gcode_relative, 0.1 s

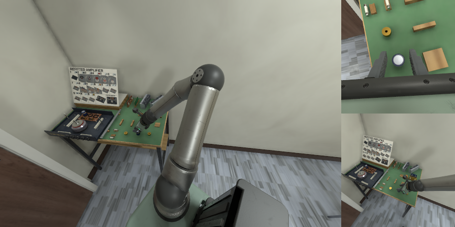R 464 -165 70, 60 22 -77, 34 -94 -1, 42. Camera -18 85 688, 43 -57 -70, -80 -60 0

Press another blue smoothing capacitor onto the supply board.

G4 P0
